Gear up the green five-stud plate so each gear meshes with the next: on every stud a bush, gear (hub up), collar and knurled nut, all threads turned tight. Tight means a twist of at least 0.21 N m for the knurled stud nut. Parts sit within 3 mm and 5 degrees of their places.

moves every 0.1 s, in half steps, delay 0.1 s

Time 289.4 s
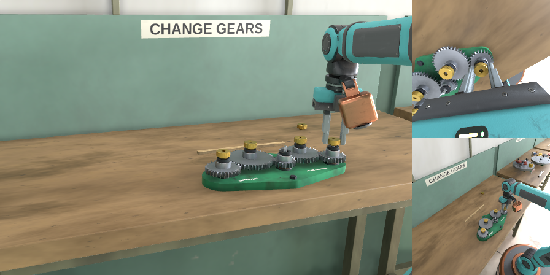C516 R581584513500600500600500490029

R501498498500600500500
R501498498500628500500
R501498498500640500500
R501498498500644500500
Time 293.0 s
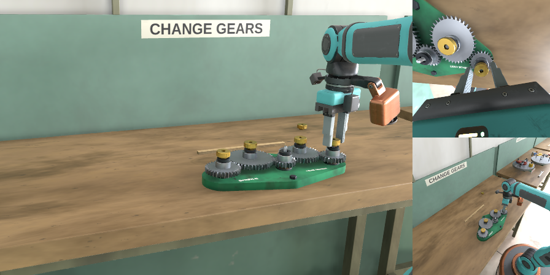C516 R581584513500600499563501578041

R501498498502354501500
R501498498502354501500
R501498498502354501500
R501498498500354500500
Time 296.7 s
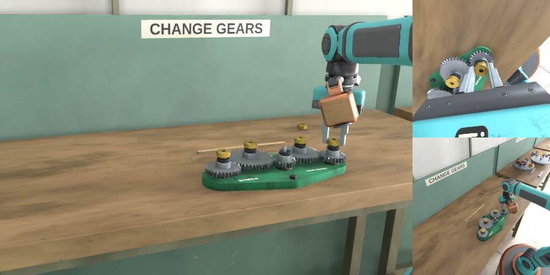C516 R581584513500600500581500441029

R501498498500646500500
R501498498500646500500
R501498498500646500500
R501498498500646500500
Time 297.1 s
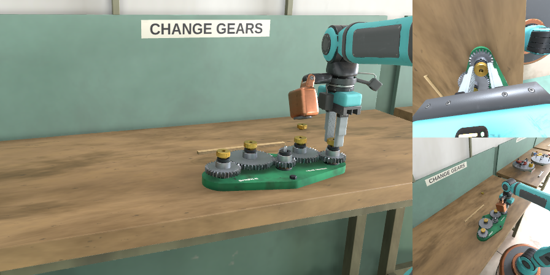C516 R581584513500600500523500403029

R501498498500646500500
R501498498500646500500
R501498498500646500500
R501498498500646500500
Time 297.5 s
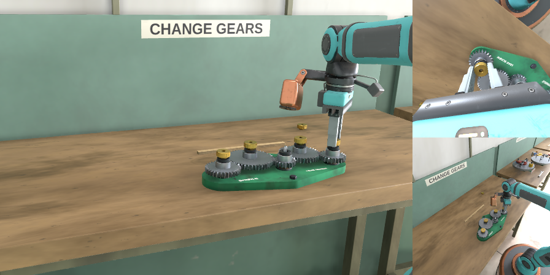C516 R581584513500600500446500416029

R501498498500646500500
R501498498500646500500
R501498498500646500500
R501498498500646500500
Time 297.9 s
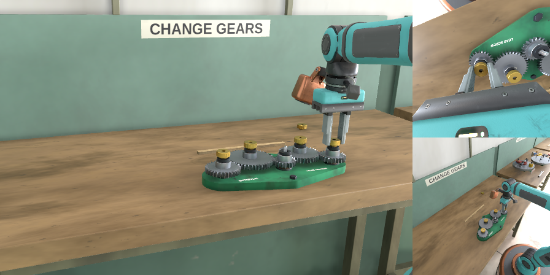C516 R581584513500600500402500480029

R501498498500646500500
R501498498500646500500
R501498498500646500500
R501498498500646500500
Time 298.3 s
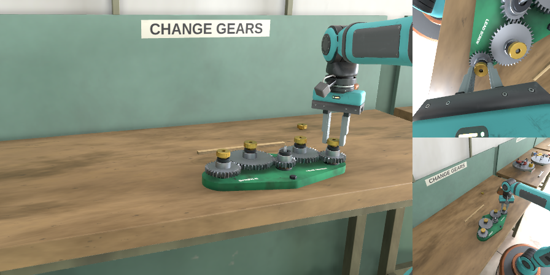C516 R581584513500600500424500565029

R501498498500646500500
R501498498500646500500
R501498498500646500500
R501498498500646500500
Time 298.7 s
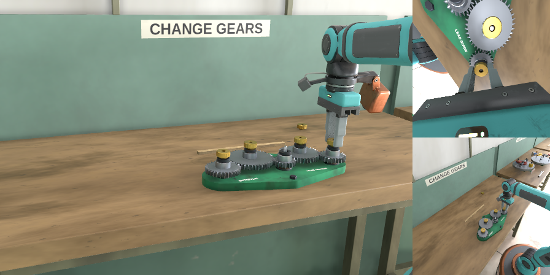C516 R581585513500600500484500599029

R501498498500646500500
R501498498500646500500
R501498498500646500500
R501498498500626500500
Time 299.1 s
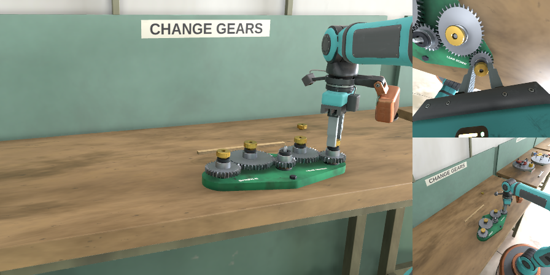C516 R581585513500600500560500580029

R501498498500584500500
R501498498500538500511
R501498498500502500500
R501498498500464500500
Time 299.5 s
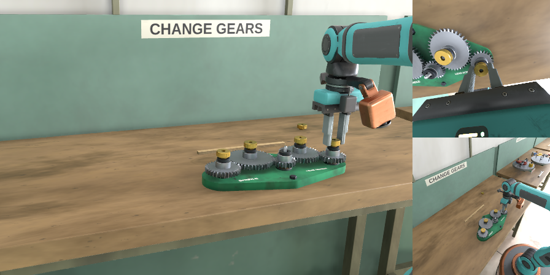C516 R581585513500600500593500537038

R501498498500420500500
R501498498500384500500
R501498498500362500500
R501498498500354500500
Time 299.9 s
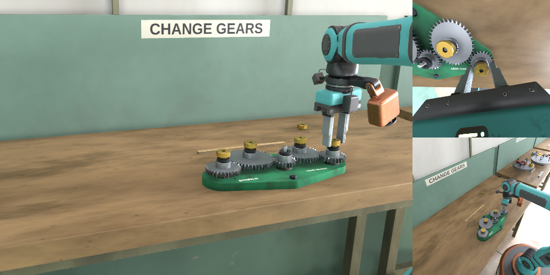C516 R581585513500600500569500572040

R501498498500352500500
R501498498500350500500
R501498498502350501500
R501498498502350501500
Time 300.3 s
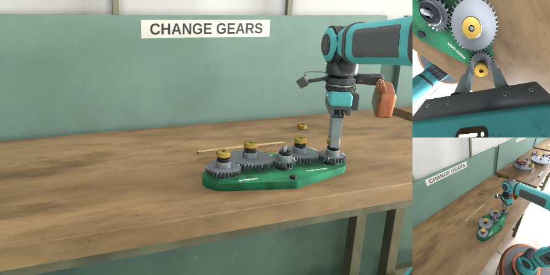C516 R581585513500600499505501600040

R501498498502350501500
R501498498500350500500
R501498498500348500500
R501498498500348500500
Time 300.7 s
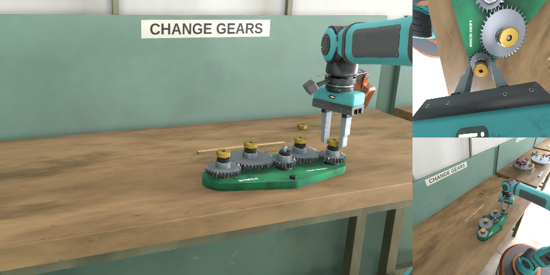C516 R581585513500600500430500571040

R501498498502350501500
R501498498502350501500
R503498497500350500500
R503498499500350500500
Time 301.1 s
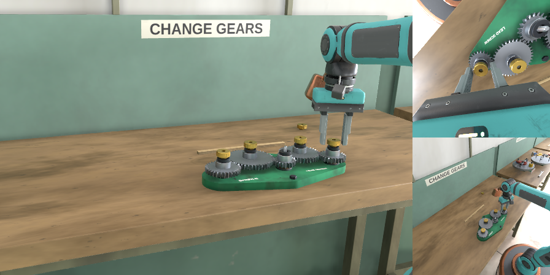C516 R581585513500600500400500496040

R501498498499350502500
R501498498499350502500
R501498498499348502500
R501498498500348500500
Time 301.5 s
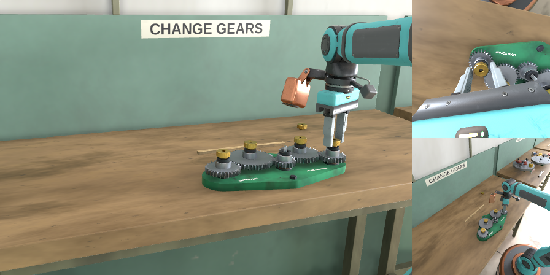C516 R581585513500600500444500417040

R501498498500350500500
R501498498500370500500
R501498498500414500500
hold
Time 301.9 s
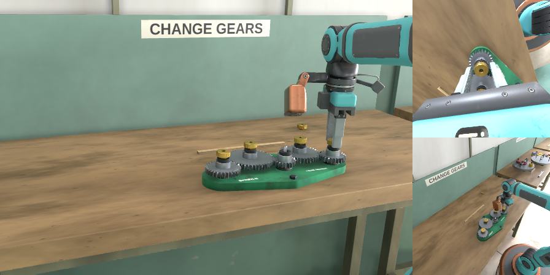C516 R581585513500600500511500401040

hold
hold
hold
hold
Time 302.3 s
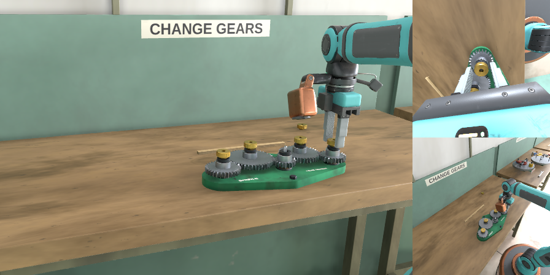C516 R581585513500600500530500405040

R501498498500510500460
R501498498500528500500
R501498498500564500500
R503500499500600500500
R503500499500626500500
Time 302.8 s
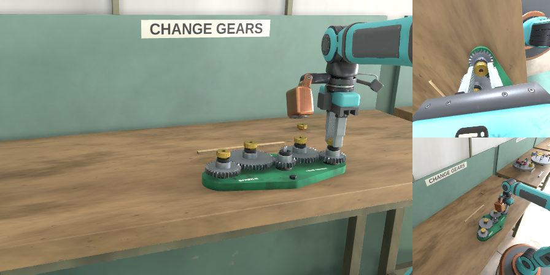C516 R581585513500600500510500401029

R503500499500638500500
R501498498500644500500
R501498498500646500500
R501498498500646500500
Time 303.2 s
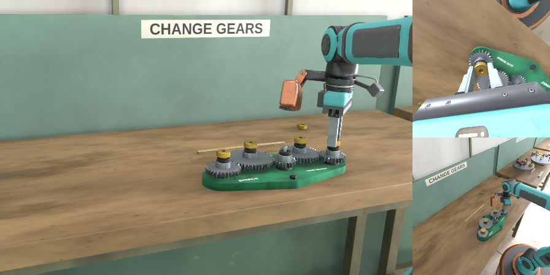C516 R581585513500600500440500420029

R501500498500646500500
R501500498500644500500
R501498498500644500500
R501500498500646500500
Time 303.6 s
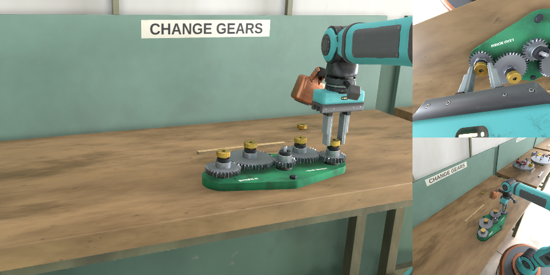C516 R581585513500600500402500478029

R501500498500646500500
R501500498500646500500
R501500498500646500500
R501498498500646500500
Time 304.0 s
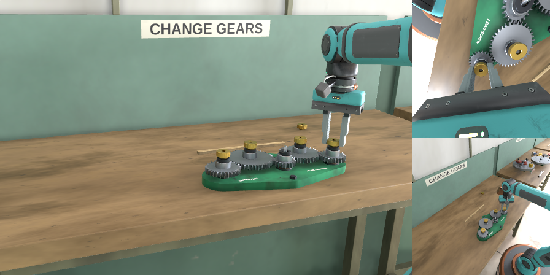C516 R581585513500600500417500555029

R501498498500646500500
R501498498500640500500
R501498498500626500500
R501500498500608500500
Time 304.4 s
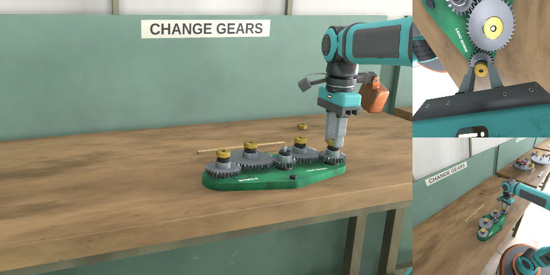C516 R581585513500600500481500598029

R501498498500586500500
R501498498500564500500
R501498498500538500500
hold
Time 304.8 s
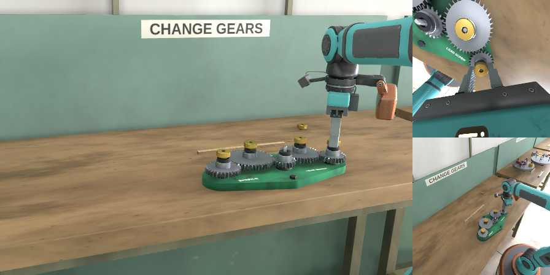C516 R581585513500600500536500593029

hold
R501498498500504500500
hold
hold
R501498498500502500521
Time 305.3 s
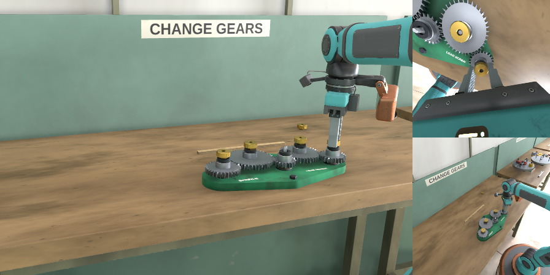C516 R581585513500600500540500592029

hold
hold
hold
hold
hold
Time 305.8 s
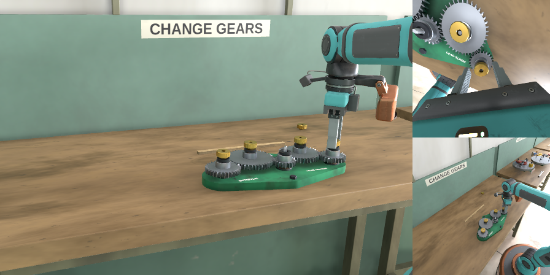C516 R581585513500600500541500591050

R501484498500498500500
R499468502500490500500
R500450515500468500500
R500442532500442500500
R501454558500424500500
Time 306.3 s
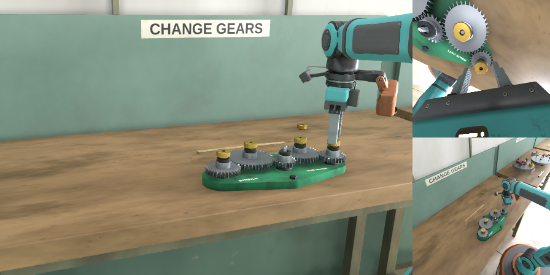C516 R581581514500600500535500594050

R501474580500414500500
R501496595500410500500
R502508600500408500500
R501514601502408501500
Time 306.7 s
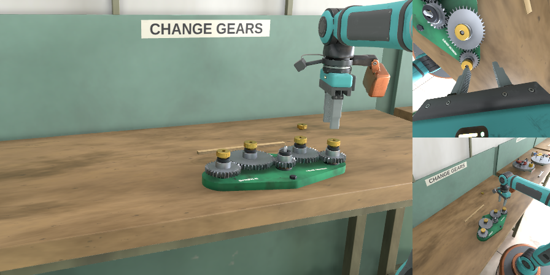C516 R581576527500600499486501599050

R502518600502408501500
R501518601502408501500
R501520601502408501500
R501520601502408501500
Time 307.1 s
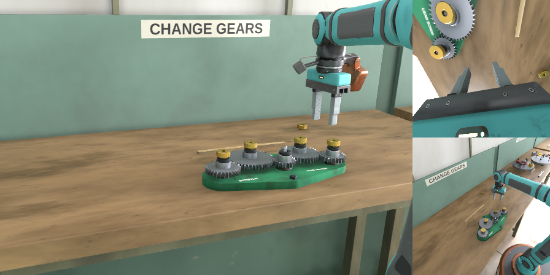C516 R581579543500600500439500579050

R501520601500408500500
R501518601500408500500
R499518601502408501500
R500518599502408501500
